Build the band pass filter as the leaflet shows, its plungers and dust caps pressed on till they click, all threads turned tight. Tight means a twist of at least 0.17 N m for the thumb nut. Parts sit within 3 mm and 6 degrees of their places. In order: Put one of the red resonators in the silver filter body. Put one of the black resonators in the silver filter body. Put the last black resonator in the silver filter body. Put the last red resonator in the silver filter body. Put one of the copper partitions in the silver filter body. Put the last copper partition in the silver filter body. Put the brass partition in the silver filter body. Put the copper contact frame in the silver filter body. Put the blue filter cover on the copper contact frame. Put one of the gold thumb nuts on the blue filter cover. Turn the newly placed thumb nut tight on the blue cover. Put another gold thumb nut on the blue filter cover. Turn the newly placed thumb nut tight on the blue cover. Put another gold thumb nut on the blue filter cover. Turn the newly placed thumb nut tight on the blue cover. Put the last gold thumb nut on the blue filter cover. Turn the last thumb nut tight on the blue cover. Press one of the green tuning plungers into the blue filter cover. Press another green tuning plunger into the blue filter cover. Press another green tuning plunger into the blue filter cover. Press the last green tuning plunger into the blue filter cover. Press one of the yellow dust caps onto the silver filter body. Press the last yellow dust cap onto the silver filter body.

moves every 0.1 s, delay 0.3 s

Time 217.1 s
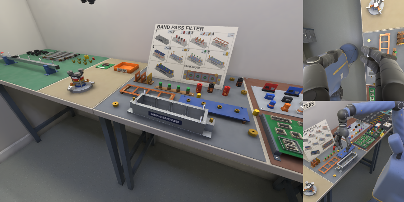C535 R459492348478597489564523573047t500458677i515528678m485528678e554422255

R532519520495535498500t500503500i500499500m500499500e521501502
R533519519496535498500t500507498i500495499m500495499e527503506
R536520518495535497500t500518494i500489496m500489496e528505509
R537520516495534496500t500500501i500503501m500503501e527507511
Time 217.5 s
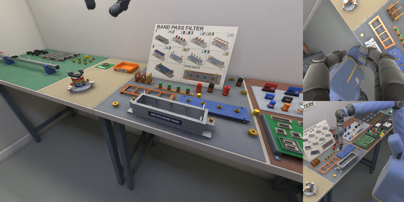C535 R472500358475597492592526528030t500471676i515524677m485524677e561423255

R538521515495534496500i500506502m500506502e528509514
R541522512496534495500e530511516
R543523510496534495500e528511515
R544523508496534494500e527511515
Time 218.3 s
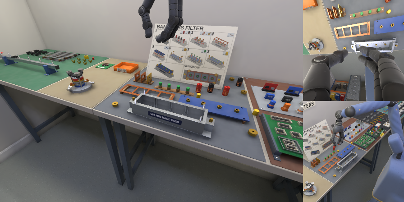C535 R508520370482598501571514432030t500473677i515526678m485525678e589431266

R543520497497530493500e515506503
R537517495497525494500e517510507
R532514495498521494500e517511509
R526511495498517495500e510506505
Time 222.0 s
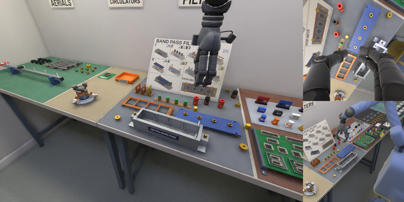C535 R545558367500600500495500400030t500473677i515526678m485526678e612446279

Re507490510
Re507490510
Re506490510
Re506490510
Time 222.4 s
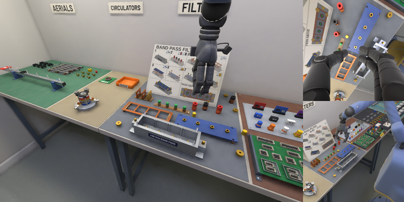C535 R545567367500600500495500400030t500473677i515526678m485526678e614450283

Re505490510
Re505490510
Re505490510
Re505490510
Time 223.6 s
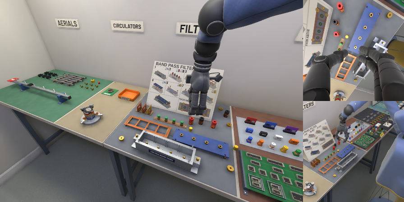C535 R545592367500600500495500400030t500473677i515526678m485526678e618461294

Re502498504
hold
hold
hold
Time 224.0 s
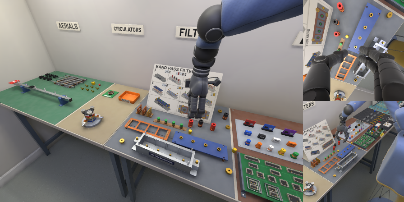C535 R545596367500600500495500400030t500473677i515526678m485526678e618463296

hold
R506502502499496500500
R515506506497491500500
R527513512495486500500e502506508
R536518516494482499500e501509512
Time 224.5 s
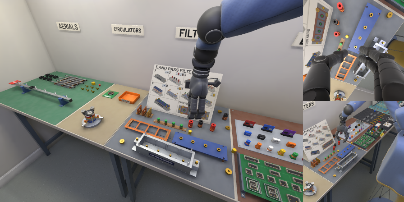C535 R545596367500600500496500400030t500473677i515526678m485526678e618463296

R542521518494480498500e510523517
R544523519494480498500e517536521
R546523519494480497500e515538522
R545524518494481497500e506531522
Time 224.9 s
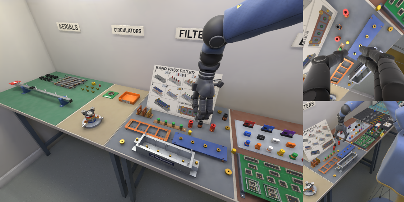C535 R558604373501600492518492402030t500473677i515526678m485526678e620469301

R539526516495483496500e497523521
R530527513497486496500e492516519
R517525507498492497500e495516515
R506519502500497498500e504519510
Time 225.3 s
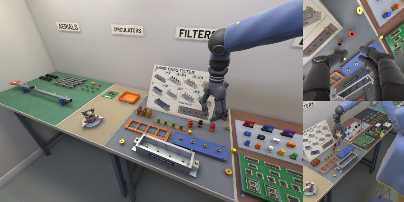C535 R578614380506598484545483412030t500473677i515526678m485526678e624482309

R500511499e506515506
R499502499
hold
hold
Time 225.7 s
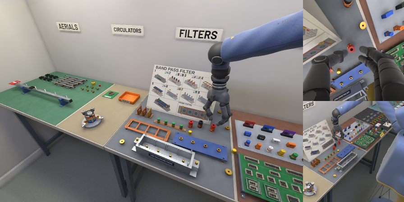C535 R585625383511598482553479418030t500473677i515526678m485526678e624488313

R498507500
R497515501
R496516501
R496511502
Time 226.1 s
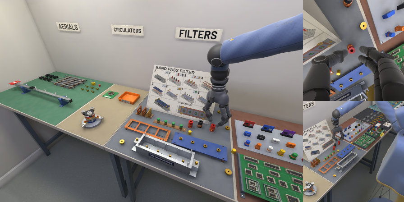C535 R585625383512598483553479418030t500473677i515526678m485526678e624489313

R497507500
R498504499
hold
hold
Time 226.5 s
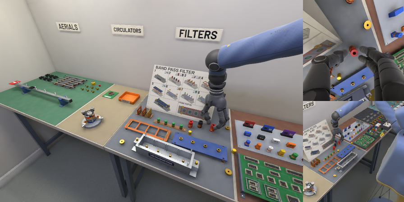C535 R584632384512598482553479418030t500473677i515526678m485526678e624493316

Rt500505500i500495500m500495500
hold
Rt500506500i500495500m500495500
Rt500506500i500495500m500495500
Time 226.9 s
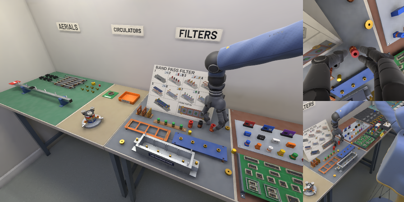C535 R584633384512598483553479418029t500474677i515525678m485525678e624493316

Rt500506500i500495500m500495500
Rt500506500i500494500m500495500
Rt500501500i500498500m500494500
Rt500503499i500498499m500497499
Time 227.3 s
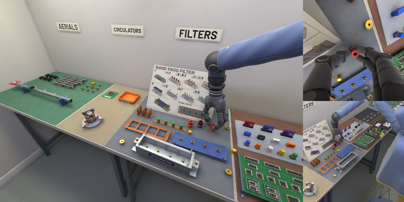C535 R584633384512598483553479418015t500481677i515519678m485518678e624493316

Rt500506497i500496498m500496498
Rt500509496i500494497m500495497
hold
Rt500509497i500494498m500494498
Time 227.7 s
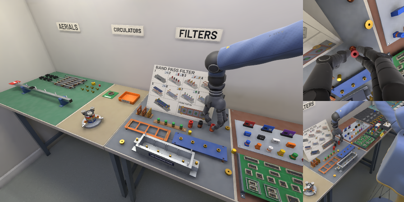C535 R584633384511598483553479418012t500482677i515517678m485517678e624493316

hold
hold
R499491500
R499481500
R498468499500499500500
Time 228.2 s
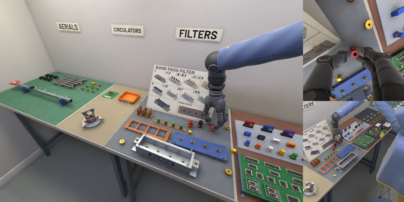C535 R584633384512598483553479418011t500483677i515517678m485517678e624493316

R497460497500497500500
R491455491500494500500e494473485
R484459484500491501500e494472483
R474471474500490501500e496477485
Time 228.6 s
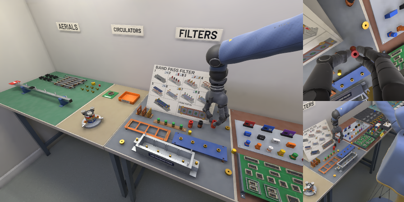C535 R583619383512598483556480420011t500483677i515517678m485517678e624486312

R467484467500490500500
R462493462500489500500
R461498461500489501500
R460499460500489501500e496493496
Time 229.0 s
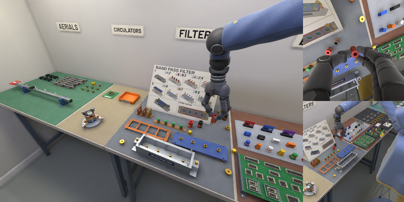C535 R574609374513598486566481427011t500483677i515517678m485517678e622475305

R461499460500489501500e493493498
R460499460500489501500e492494500
R460499460500490501500e491495502
R460500460499490501500e489496504
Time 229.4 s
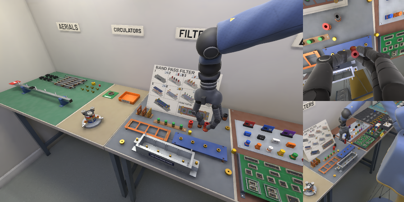C535 R556608355515598490579482441011t500483677i515517678m485517678e619471303

R460502461499490502500e487497506
R465509465499492502500e486502510
R471516471499494501500
R482519483499496501500
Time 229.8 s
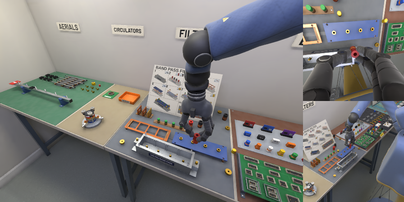C535 R541608341515599492586483452011t500483677i515517678m485517678e613468304

R492517494
R498510498
R499503499
R499499499
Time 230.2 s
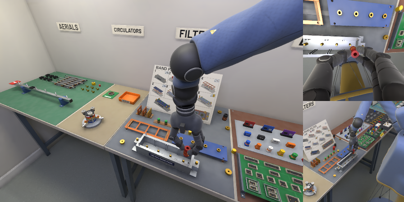C535 R534617333515599492589483458011t500483677i515517678m485517678e609471310

hold
R498500500
R497509502
R496518503501501499500
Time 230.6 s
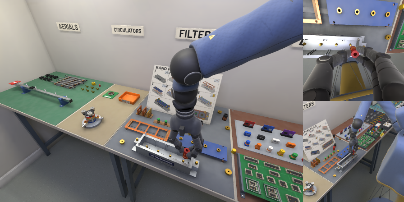C535 R534617333515599492589484458011t500483677i515517678m485517678e609472311

R497519501
R498514500
R499509499
R499507499
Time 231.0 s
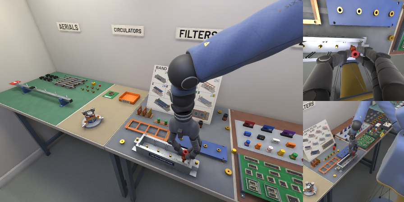C535 R533623334515599493588483457011t500483677i515517678m485517678e607476315

R499506499e500504503
R499504499
hold
hold
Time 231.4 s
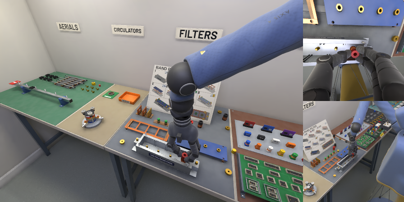C535 R533627334515599493589483457011t500483677i515517678m485517678e606479317

hold
Rt500504498i500497499m500497499
Rt500501500i500499500m500499500
R498499500t500499500i500502500m500502500
Rt500497500i500503500m500503500
Rt500496500i500504500m500504500
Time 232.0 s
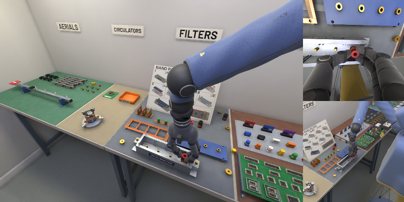C535 R533628333515599493589483457012t500483677i515517678m485517678e606479318

R499499499
Ri500501500m500501500
hold
hold
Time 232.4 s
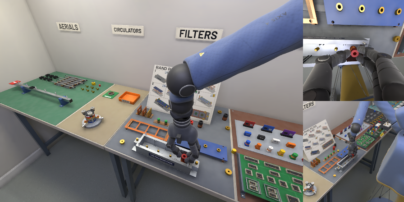C535 R533628334515599493589483457019t500479677i515521678m485520678e606479318

hold
R499492499
R499483500t500496500i500503500m500503500
R502474502500502500500t500494500i500505500m500505500
R506469506500504500500e512484481
R518473516500510500500e518488480
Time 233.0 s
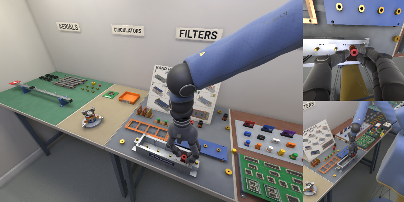C535 R533626333515599493589483457021t500478677i515521678m485521678e607477316

R529481526499517500500e525498484
R537489534499524500500e528508489
R539496536500528499500e527513493
R539499535500530499500e525516496
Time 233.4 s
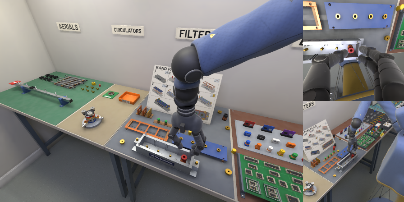C535 R539615339514599492583484447031t500472677i515526678m485526678e614472308

R538499534499531499500e524516496
R538499535500532499500e522517497
R539499535500532499500
R540498535500532499500
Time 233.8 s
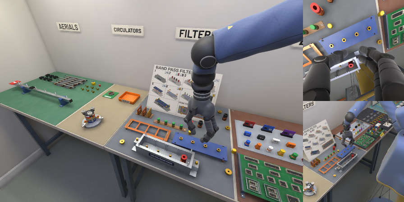C535 R557613355508598484550482415031t500472677i515526678m485526678e625478305

R540499534500531499500
R539499535500531499500e514517501
R539499534500531499500
R538499534500531499500
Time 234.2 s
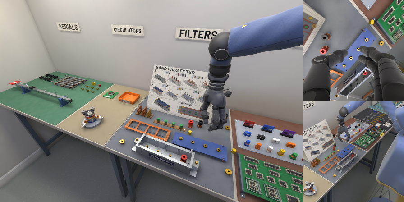C535 R572613368501598481511481402031t500472677i515526678m485526678e635486303

R538499534500531500500
R540499534500532500500
R539499533500531499500e508519505
R538501534500528499500e503518508
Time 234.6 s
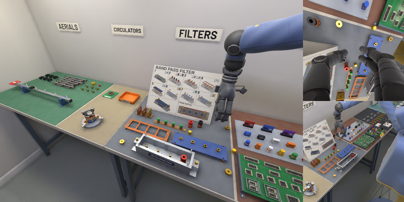C535 R591613385491598481460479411031t500472677i515526678m485526678e640494303

R536504533500524500500e501519510
R530514526501518500500e502523512
R521523519501511499500
R510525509501505499500
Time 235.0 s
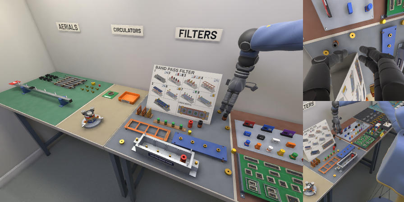C535 R606614398485598485430478432031t500472677i515526678m485526678e643501306

R502519503
R498509499501500499500
hold
hold
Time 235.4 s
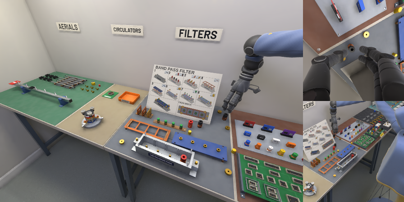C535 R614623405482598487420478443031t500472677i515526678m485526678e644509308

hold
R498507501
R496515502
R496517501
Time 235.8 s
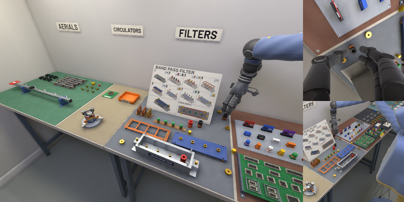C535 R614625405483598488420479443031t500472677i515526678m485526678e644509309

R498511500
R499507499
R499504499
hold
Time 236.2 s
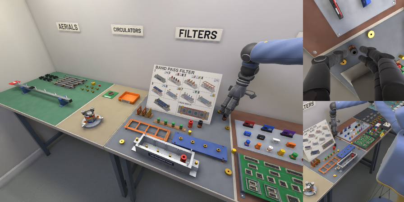C535 R613631406483598488420479443031t500472677i515526678m485526678e644513310

hold
Rt500506500i500495500m500495500
Rm500494500
Rt500507500i500495500m500494500
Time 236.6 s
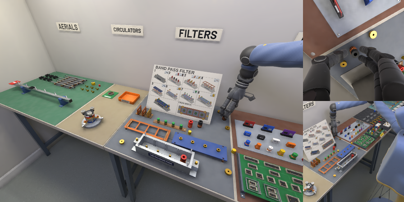C535 R613633406483598488420479443031t500472677i515526678m485526678e645514310

Rt500507500i500495500m500494500
Rt500507500i500495500m500494500
Rt500507500i500495500m500494500
Rt500502499i500499500m500498499
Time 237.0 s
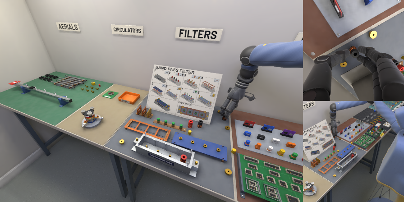C535 R614633406483598488420479443017t500480677i515520678m485519679e645514310

Rt500505498i500497499m500496498
Rt500508496i500495498m500494497
Rt500510496i500494497m500492497
Rt500509496
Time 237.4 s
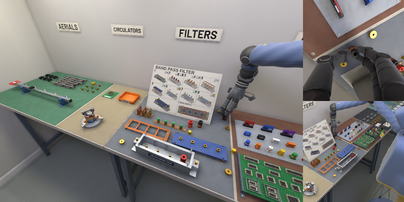C535 R614633406483598488420479443013t500482678i515518679m485518679e645514310

hold
hold
R498490499
R497482498
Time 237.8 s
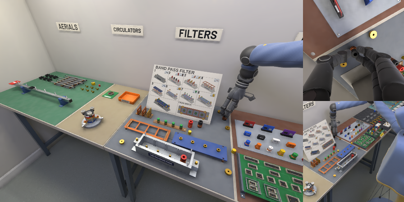C535 R614633406483598488420479443011t500484677i515517678m485517678e645514310

R488476492500502500500
R477476484500504500500
R466480474500508500500e512492485
R458487468500511500500e516497483
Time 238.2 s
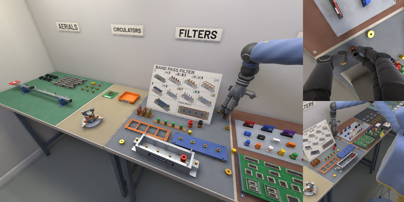C535 R612627405483598488420479444011t500484677i515517678m485517678e645511308

R454491466500514500500e518503483
R453493466500516500500e517507485
R453493465500518501500e515507486
R453492466500518501500
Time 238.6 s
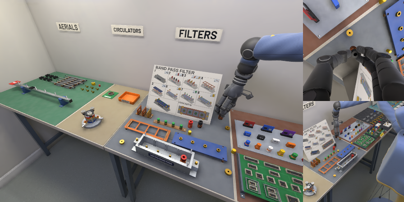C535 R595621393482598492412481457011t500484677i515517678m485517678e652508301

R453492466499517501500
R453493466499517501500
R453493465500517501500e503503498
R453493465500517500500e499500501
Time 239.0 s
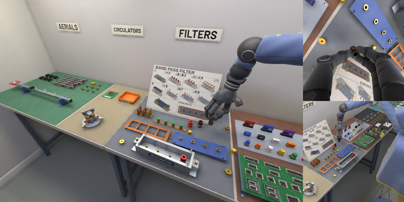C535 R576618378481598497404481481011t500484677i515517678m485517678e657510296

R452492465499517500500e496499505
R452493465499517501500e493500508
R453493466499517501500e491497510
R453493465499517500500e485495515
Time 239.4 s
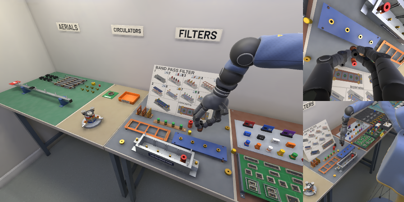C535 R556615364482598503402482506011t500484677i515517678m485517678e656509297

R453492466500516500500e479493518
R453494466500515500500e477493520
R457498468499512501500e476493519
R464503474499508501500
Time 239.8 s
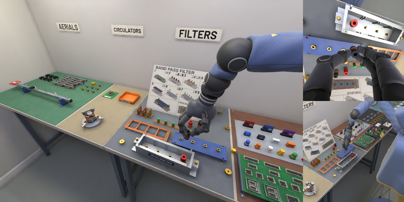C535 R537613350484598508406482530011t500484677i515517678m485517678e648506303

R478510484
R490514493
R497510498
R499503499500501500500
